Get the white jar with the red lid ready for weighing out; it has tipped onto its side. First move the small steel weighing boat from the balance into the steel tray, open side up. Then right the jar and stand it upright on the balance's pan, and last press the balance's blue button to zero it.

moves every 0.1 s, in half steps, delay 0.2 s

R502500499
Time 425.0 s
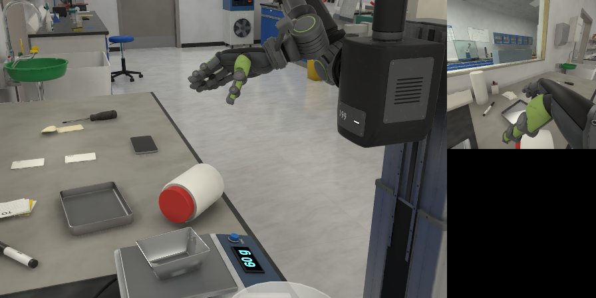C521 R492555476443569455427483566084t516498613i525600610m507602614r489602610l471598591e534502551

hold
Rr499492502l500498501
Rr498467499l501481506
Ri501500500r499447480l502457498
Rr500455457l503450477
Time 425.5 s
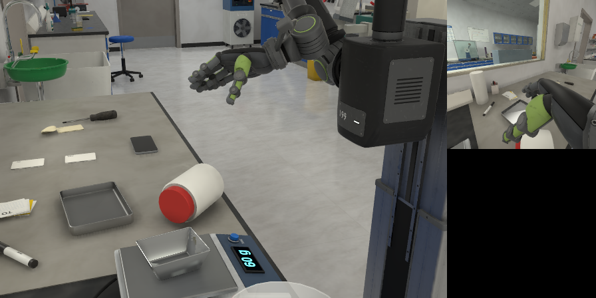C521 R492555476443569455427483566084t516498613i525600610m507602614r488597611l471596592e534502551

Rr501477456l503466463
Rl501488469
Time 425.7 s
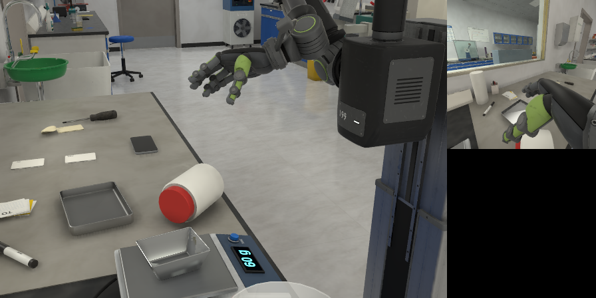C521 R492555476443568455427483566084t516498613i525600610m507602614r487558602l472567595e534502551

hold
Rr500500496l500500495
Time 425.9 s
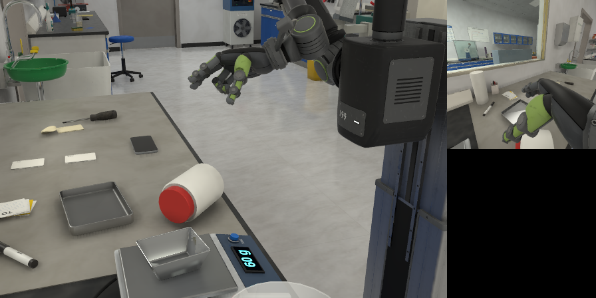C521 R492555476443568455427483566084t516498613i526600610m507602614r488545570l474543567e534502551

R502504486501498502500t500506500i500495502m500494500r500500498e490502487
R504512466503496500500t500512500i500490503m500488500e476508466
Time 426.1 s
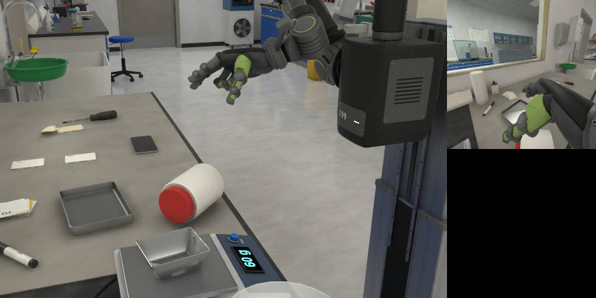C521 R492555476443568455427483566084t516498613i526600610m507602614r488546565l474544559e534502551

R507524444508488504500i500490503m500488500e469508448
R506530427515476506500t500510500i500490502m500488500
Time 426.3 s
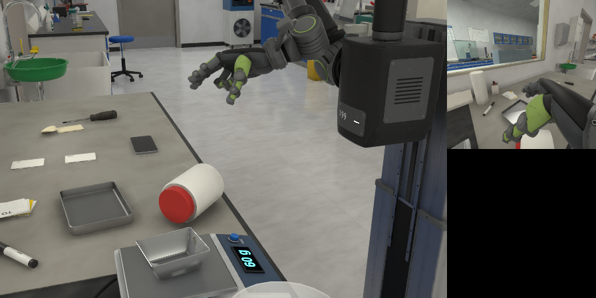C521 R492555475443568455427482566081t516501614i526598611m507599614r488546564l474544558e532503548

R506534419520466510500t500511500i500489502m500488500
R507536418524458511500t500511500i500490501m500488500
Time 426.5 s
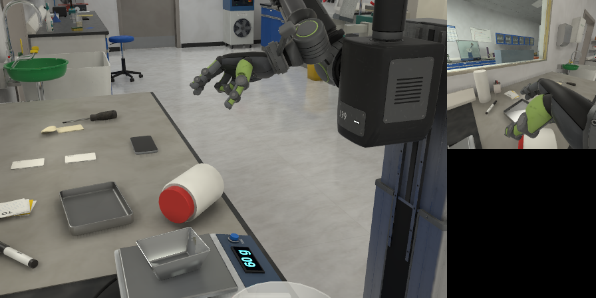C521 R493558469444569454424479562066t516509613i526591612m507591614r488546564l474543558e530503542

R508538420528454513500t500510500i500491501m500495500
R507538421528452513500t500507500i500498500m500495500
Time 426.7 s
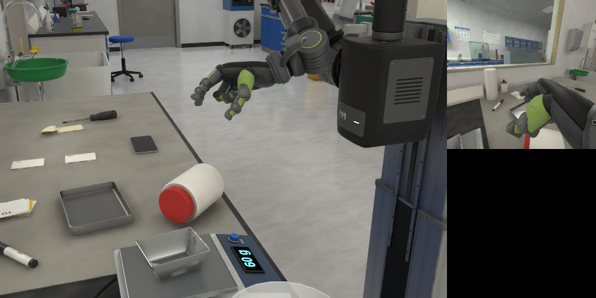C521 R493562460447571453418472550053t516514614i526584613m506583614r488546564l474543558e529503536

R505540422528452513500t500503500i500498500
R504542424528452513500i500499500m500498500
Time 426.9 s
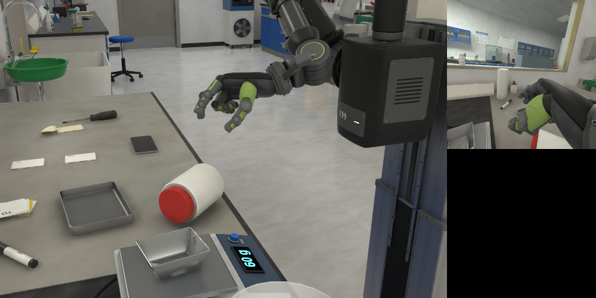C521 R494566453452573452413464534043t516520614i526580614m506579614r488546564l474543558e528504531

R502544425528452513500t501511498i499494500m500494499r500500499l500501499
R500546426527452512500t500501500i500501500m500499500r501500500l500501500
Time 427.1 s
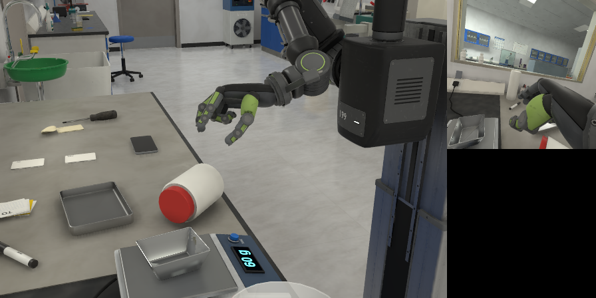C521 R495570445456576452411458516039t516522614i526577614m506577614r488546564l474543558e528505526

R497550428527454512500i500501500
R495554432525456513500m500502500r500500501
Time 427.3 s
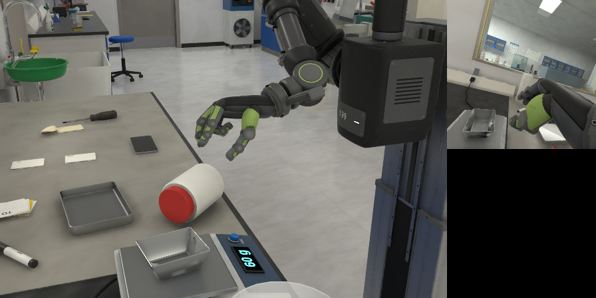C521 R495574438460579453411454497032t517526613i525574614m506575614r488546563l474544558e527507522

R493556442521462511500
R490554452516472508500
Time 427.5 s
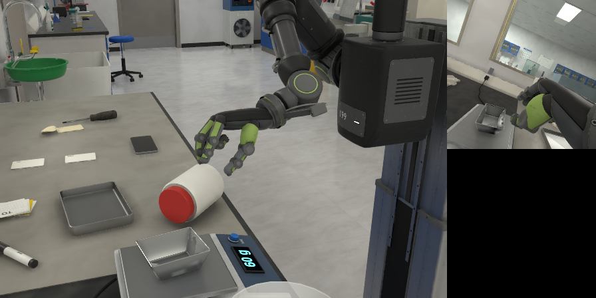C521 R495579431464581454415451480035t516525613i525575614m506575614r489546563l474544558e526509518

R488548466509484505500
R488542479
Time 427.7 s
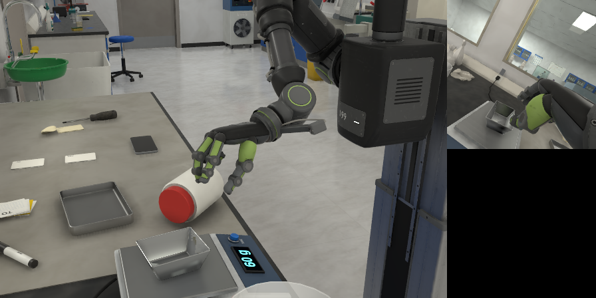C521 R494585425467583456420450466036t516524614i525576614m506576614r488546564l474544558e525512514

R491528489
hold
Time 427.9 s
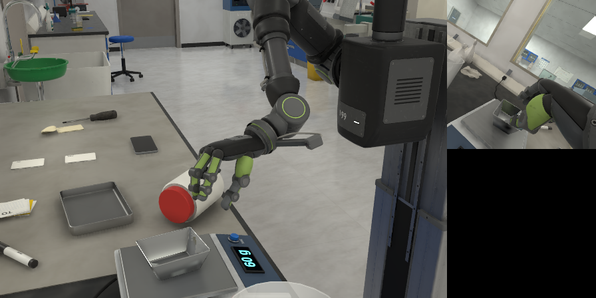C521 R493590422467584457423450461036t516523614i525576614m506576614r488546564l474544558e524515510

R500502500
hold
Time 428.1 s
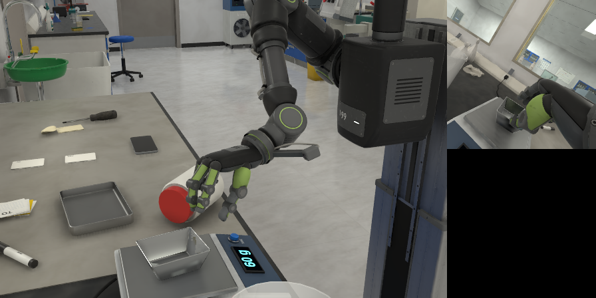C521 R492593421467584457423450461036t516523614i525576614m506576614r488546564l474544558e523516509

hold
R496516498t500505500i500496500m500497500
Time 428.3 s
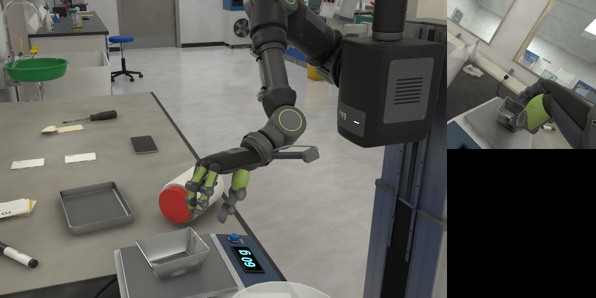C521 R492593421467584456423450461036t516523614i525576614m506576614r488546564l474544558e523516509

R490532497500498500500t500507500i500495500m500496500
R485542497i500495500
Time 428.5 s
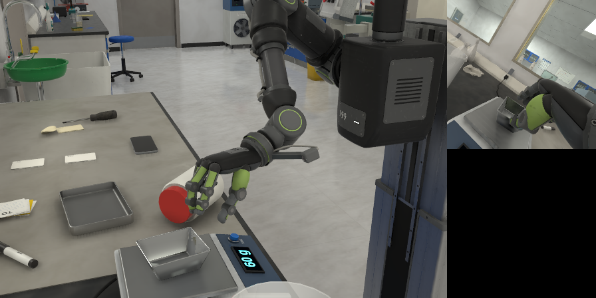C521 R492594421467584456423450461035t516524614i526575614m506576614r488546564l474544558e523517509

R483542495t500506500i500495500m500496501
R485542494t500505499i500495499m500496500
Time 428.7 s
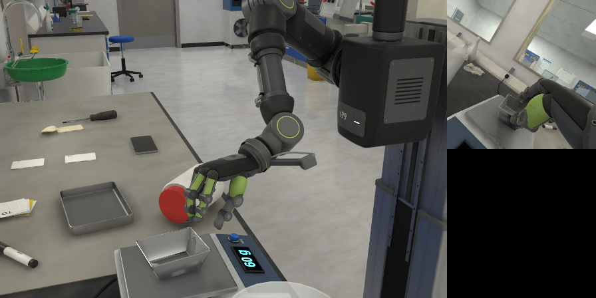C521 R490598420468584456423450460027t516529614i525572614m506573614r488546564l474544558e521520508

R489538493t500505500i500495500m500495500
R491530495t500505500m500494500
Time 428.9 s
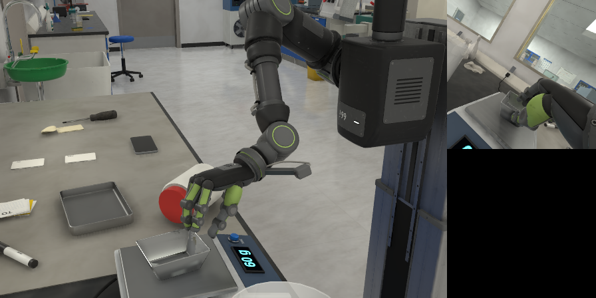C521 R489602420468584456423450461022t516532614i525568613m506571615r488546564l474544558e520523506

R493520495500500500500i500500501m500495500
R498512497t500505500i500499500m500495500
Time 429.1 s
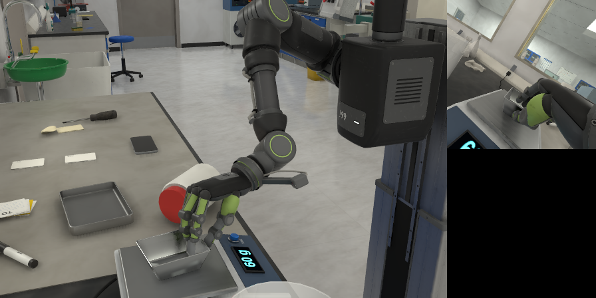C521 R487606419468584456423450460015t516535614i526566613m506567615r488546564l474544558e520526505

R500504500t500506500i500498500m500494500
Rt500506500i500495499m500495500
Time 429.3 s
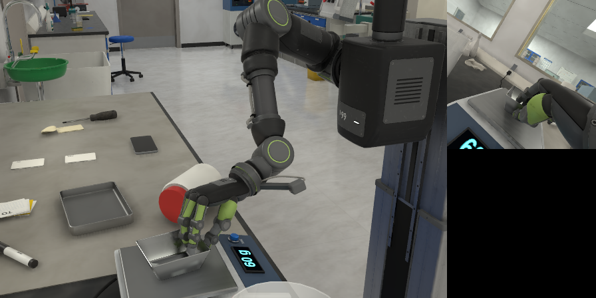C521 R487607419468584456423450460013t516536614i526566613m506565614r488546564l474544558e519527504

Rt500506500i500495499m500494500
Rt500505499m500494499
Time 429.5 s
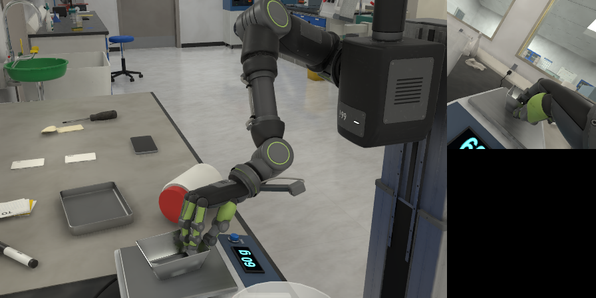C521 R487607419468584456423450460006t516540614i525564613m506561615r488546564l474544558e519527504

Rt500505499m500494500
Rt500502499i500498499m500499499
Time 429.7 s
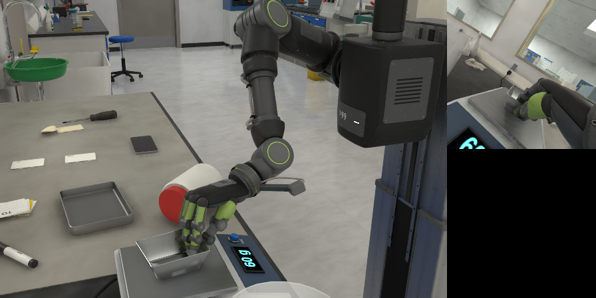C521 R487607419468584456423450460001t516542614i525561612m507558615r488546564l474544558e519527504

Ri500497499
Ri500502501m500497499
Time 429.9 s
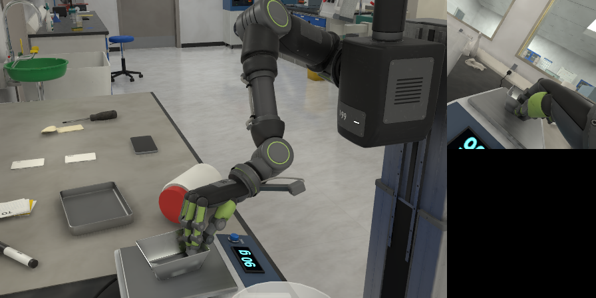C521 R487607419468584456423450460001t516542614i525560612m507558615r488546564l474544558e519527504

Rt503521492i499495499m499488496r500500498l500500499
Rt506536480i498487495m498481490l500500498
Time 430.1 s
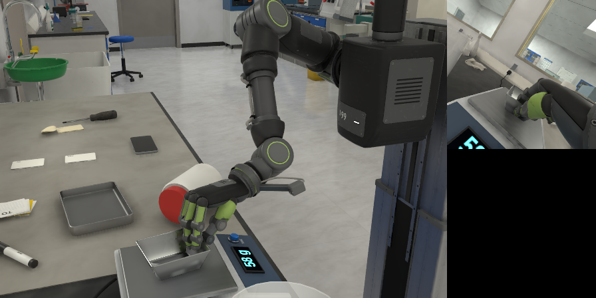C521 R487607419468584456423450460001t516542614i526560612m507558615r488546564l474544558e519527504

Rt509544471i497480492m497476486r500500497
Rl501500498
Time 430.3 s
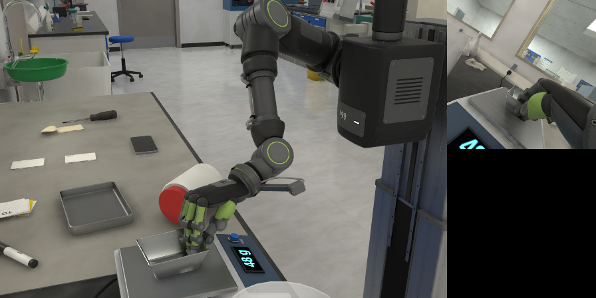C521 R487607419468584456423450460000t516545613i526560612m507557615r488546563l474544557e519527504

Rr500500498l501500498
Rt510541472m497476485r500500498
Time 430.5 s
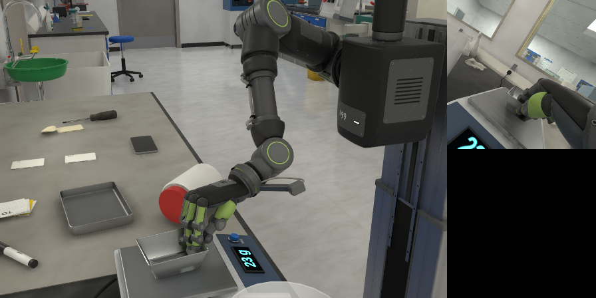C521 R487607419468584456423450460000t514545612i524559612m507557615r488546561l474544556e519527504

Rr500500498l500500498
hold
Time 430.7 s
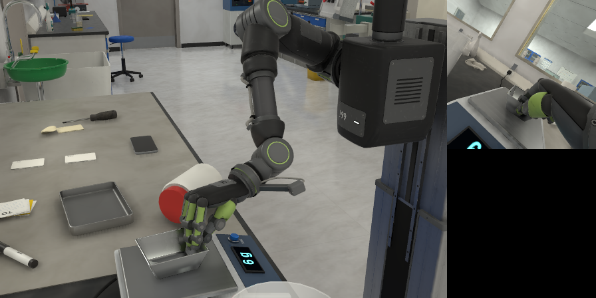C521 R487607419468584456423450460000t514545612i523559612m507557615r488546560l475544555e519527504

Rt511541472r500500498l500500498
hold
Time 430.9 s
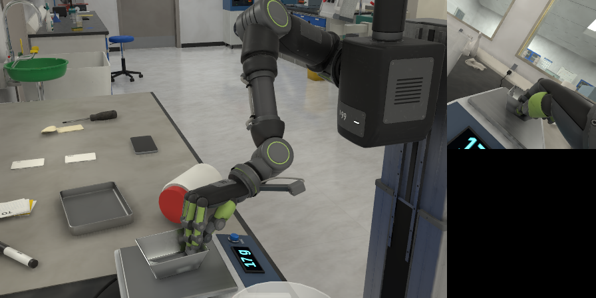C521 R487607419468584456423450460000t514545612i523559612m507557615r488546559l475544554e519527504

R503498500
Rr500500498l500500498
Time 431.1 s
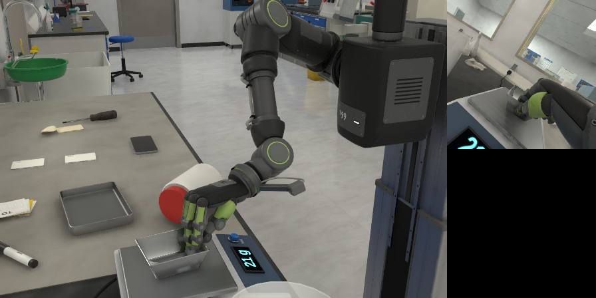C521 R487607419468584456423450460000t514545612i523559612m507557615r488546558l475544553e519527504

hold
hold
